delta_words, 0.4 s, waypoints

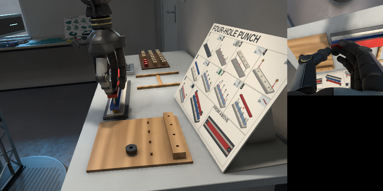R -124 242 651, 0 100 0, 19 0 98, 25, tips 0 -24 175, 30 17 177, 0 24 178, -30 18 177. Base. Camera 360, -3 40 91, 100 8 0

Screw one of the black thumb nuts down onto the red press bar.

R away 1 cw 48 close 15t500508497i500498499m500489497r500498499 B500500500
